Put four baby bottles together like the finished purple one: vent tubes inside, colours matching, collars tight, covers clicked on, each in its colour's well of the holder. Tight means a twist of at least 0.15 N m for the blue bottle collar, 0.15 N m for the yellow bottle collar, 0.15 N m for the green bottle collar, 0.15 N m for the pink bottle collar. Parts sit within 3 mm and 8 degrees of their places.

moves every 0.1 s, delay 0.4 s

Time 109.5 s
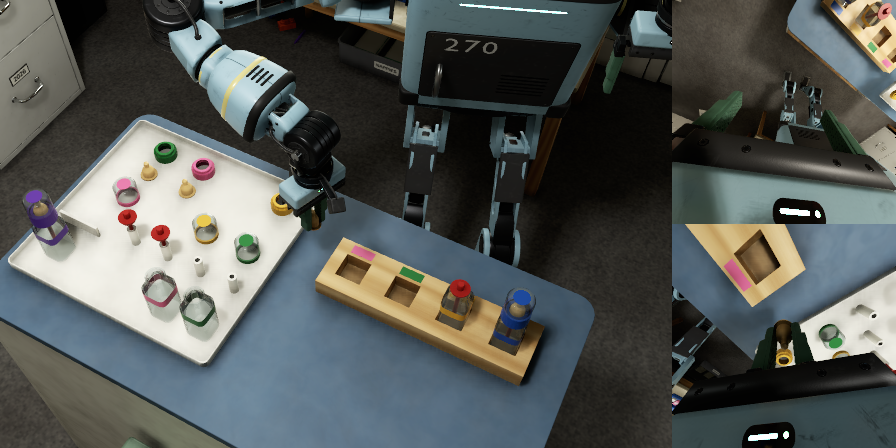C553 R492781460500600500429500430021e433705505 L617708472499600500400499510110e690678472

R544491474500490500500
R544491473500490499500
R544493473500490499500e540496468
R545495473500490500500
R545496473499490500500
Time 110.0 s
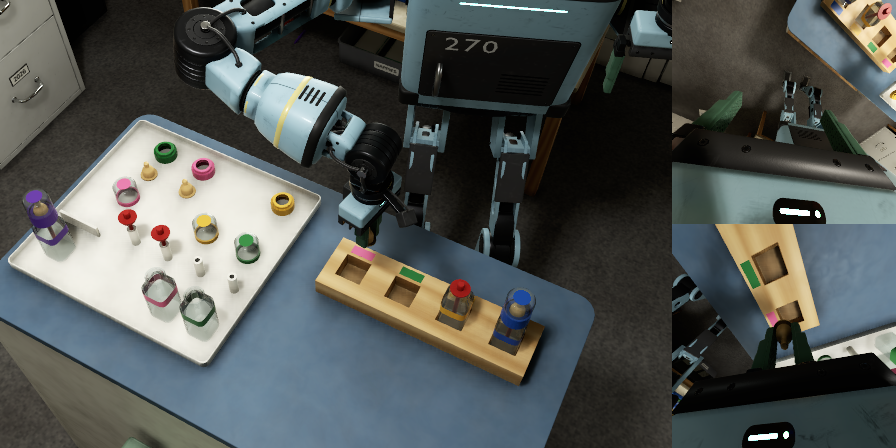C553 R516774447500600500443500418021e450702482 L617708472499600500400499510110e690678472

R543499474499490500500
R534502479500490500500
R524503485500491500500
R512501492499494499500
hold
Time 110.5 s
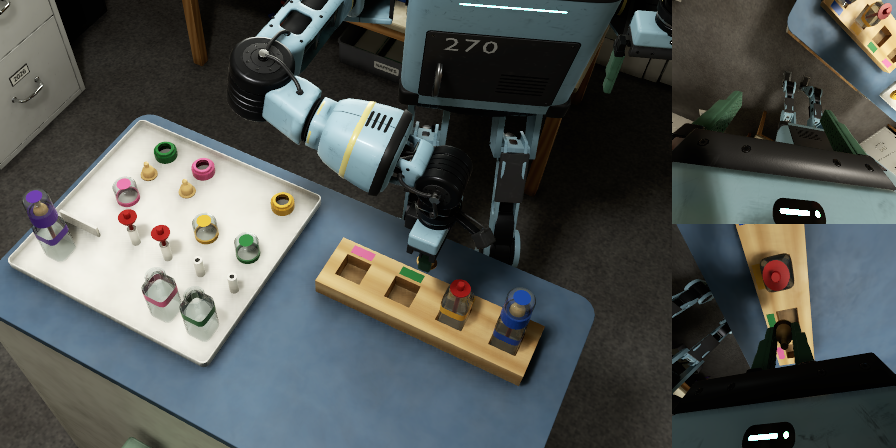C553 R541770433500600500459500409021e473701465 L617708472499600500400499510110e690678472

R500500500
hold
R500502500
R500508500
R501514499
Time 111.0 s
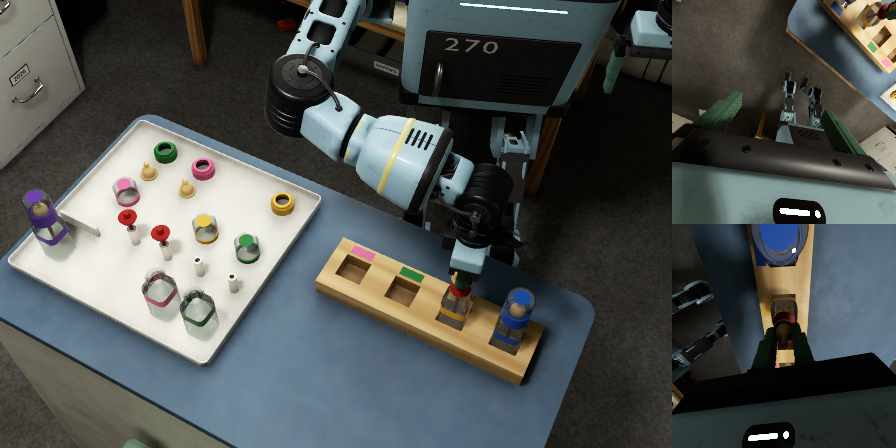C553 R552771426500600500472500404021e484703461 L617708472499600500400499510110e690678472

R501514499e504504499
R500511499
R499511500
hold
R500504499
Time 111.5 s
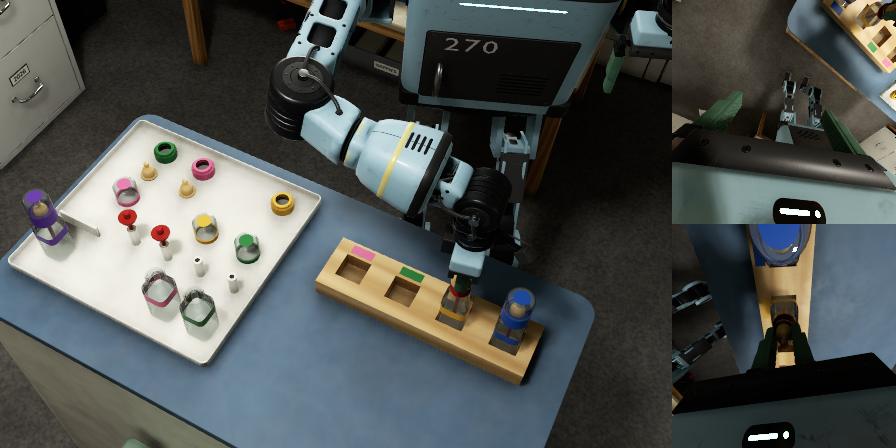C553 R552774426501600500472500404021e485705461 L617708472499600500400499510110e690678472

hold
R500500501500500500517
R500500500
hold
hold
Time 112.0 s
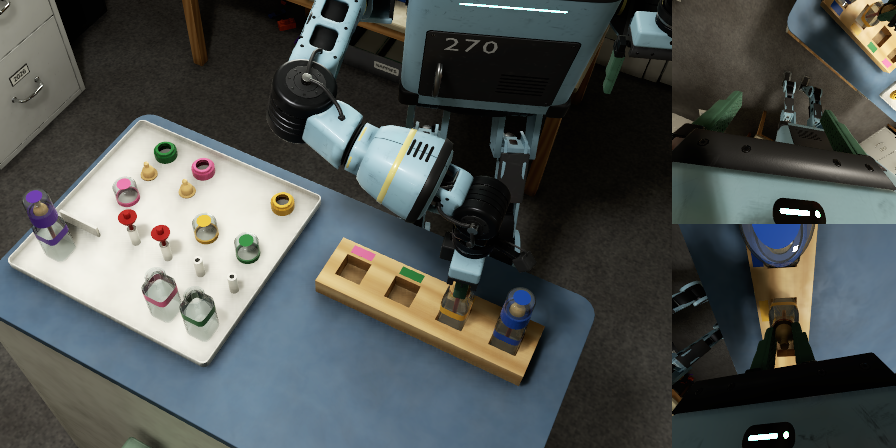C553 R552777426501600500472500404023e486706461 L617708472499600500400499510110e690678472

hold
R500494500
R500487500
R500481500
R499477501500500500522
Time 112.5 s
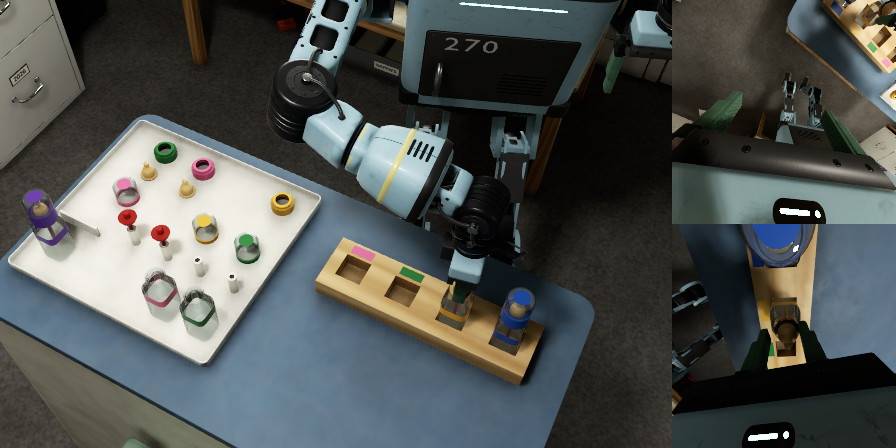C553 R553777426500600500472500404040e486706461 L617708472499600500400499510110e690678472

R489476509500495500500
R475479521500489501500
R465489529500486500500e460489518
R461501533500485500500e457495522
R460510535501485500500e458502525
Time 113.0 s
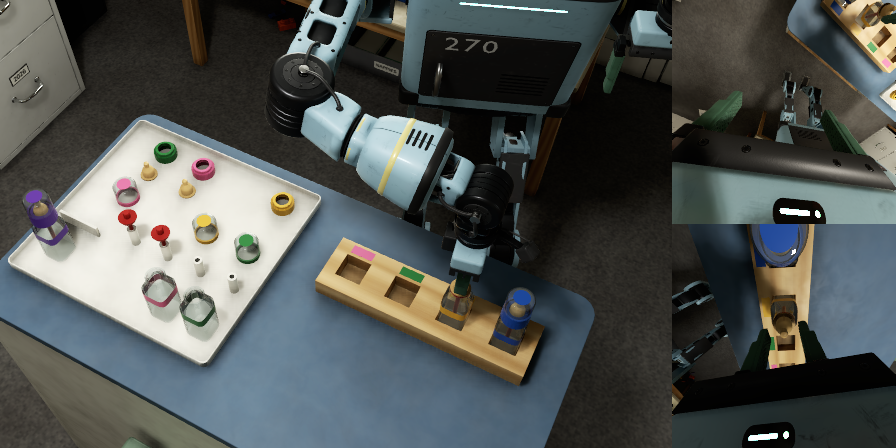C553 R552770426501600500472500404046e485702461 L617708472499600500400499510110e690678472

R460513534501484500500
R460514534501485501500
R461517534500485501500
R461518533500485500500
R461518533501485500500
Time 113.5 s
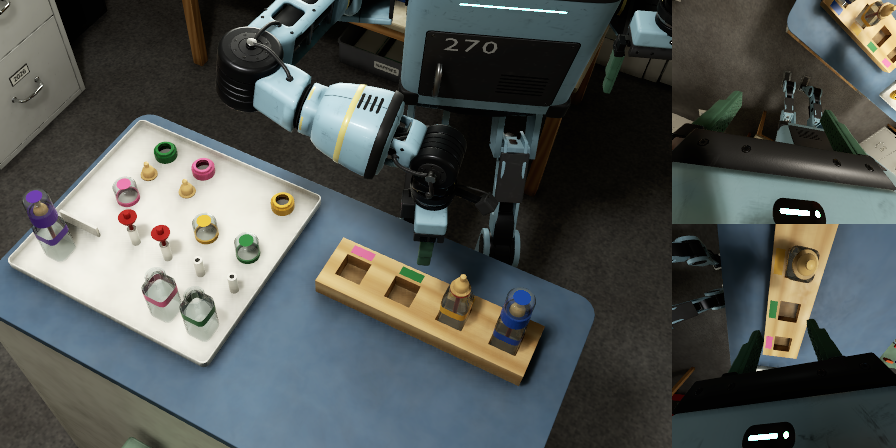C553 R536765439500600500494500400062e464699470 L617708472499600500400499510110e690678472

R461519533501485501500e471505540
R462520533500485501500e474504542
R463521532500485501500
R462522532501485500500
R462523532501485500500
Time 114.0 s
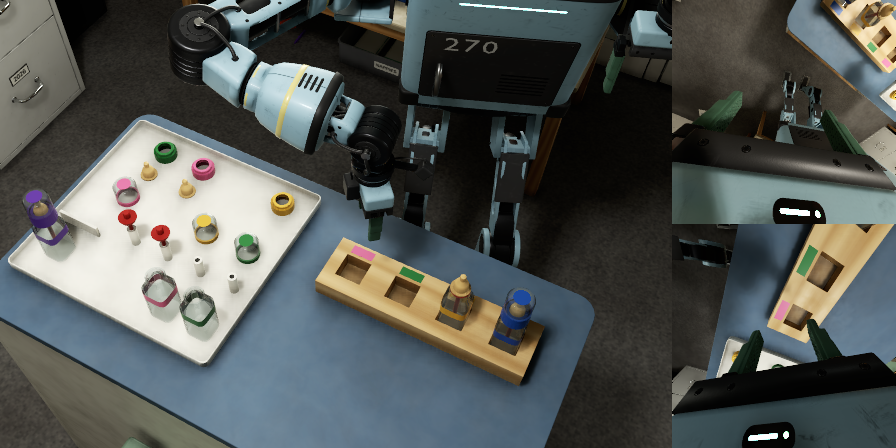C553 R512775459501600500525500403062e443703489 L617708472499600500400499510110e690678472

R463524532500485501500
R463524532500485501500
R464524531501485500500
R471521526501485500500
R479516518500485501500
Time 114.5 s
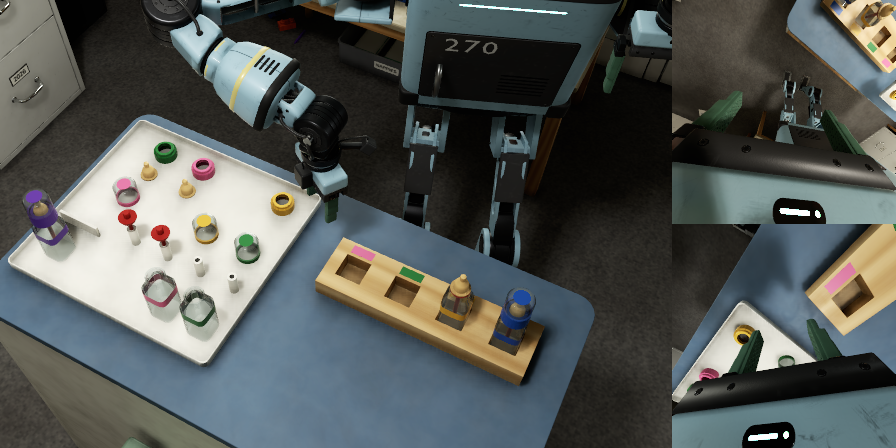C553 R493785474501600500549500413062e429707515 L617708472499600500400499510110e690678472

R488509509500490501500
R496504503
hold
R500500500500500500500
hold
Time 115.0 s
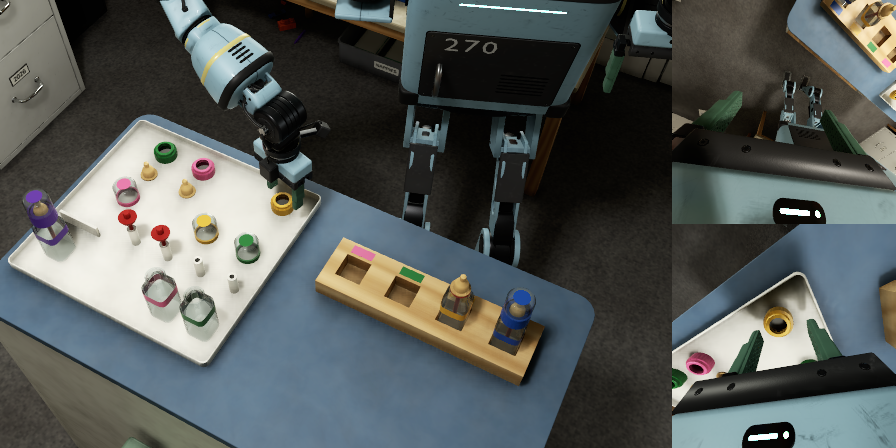C553 R474798489500600500574500433062e425708537 L617708472499600500400499510110e690678472

hold
R501508500
R502518500
R501519501
R500514500
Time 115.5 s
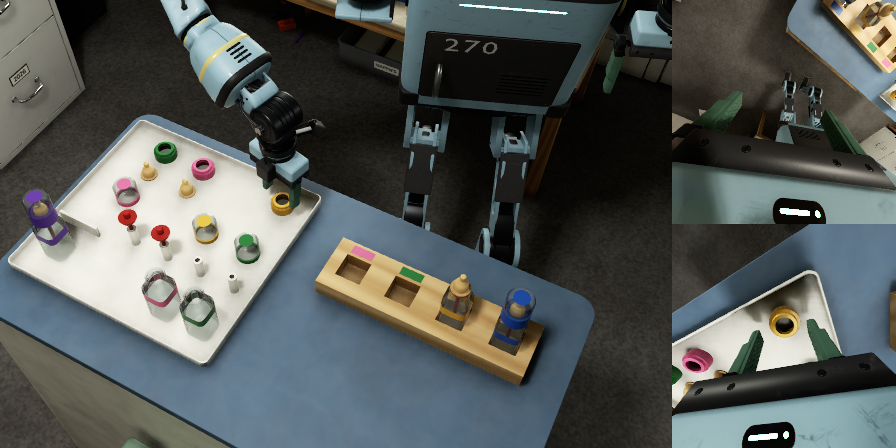C553 R472799490500600500576500435062e425708539 L617708472499600500400499510110e690678472

R500508500
hold
hold
R500500500500500500478
hold
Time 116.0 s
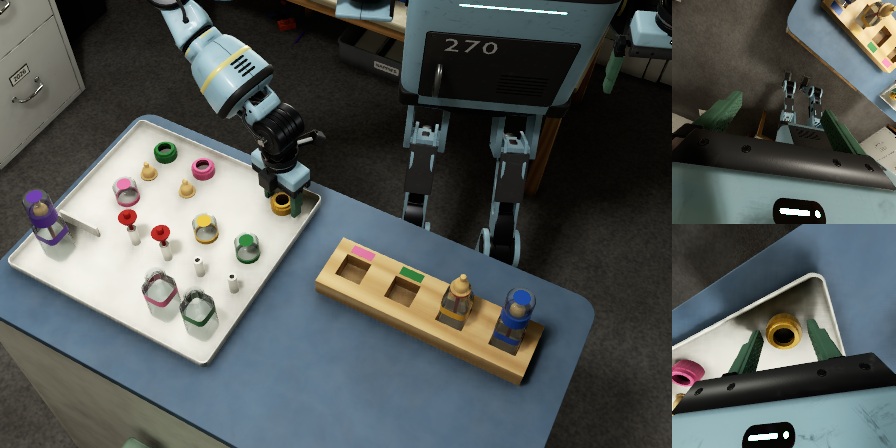C553 R473807490500600500576500435062e425710534 L617708472499600500400499510110e690678472

hold
hold
R500499500
R500486500500498500492
R501469499500497500500
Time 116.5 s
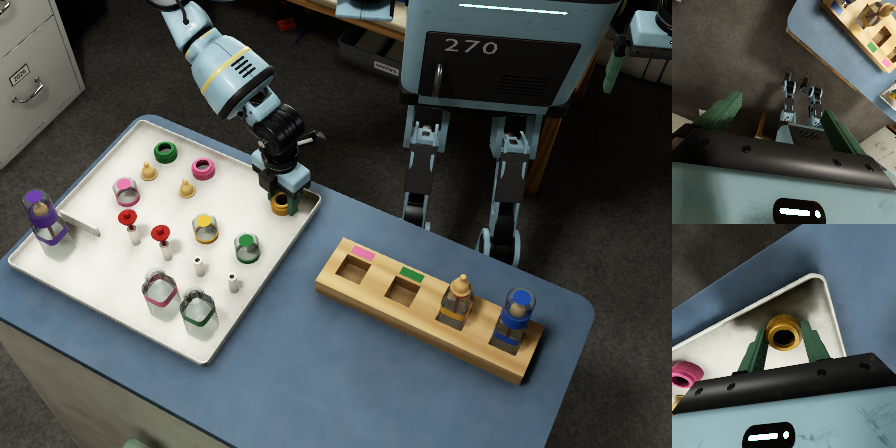C553 R473807490500600500576500435045e426710534 L617708472499600500400499510110e690678472

R509460492500492500500
R518458484500485500500
R526461477501482500500
R531467472501482500500e503494457
R535472469500481500500e507492448
R537475468500481500500e512488443
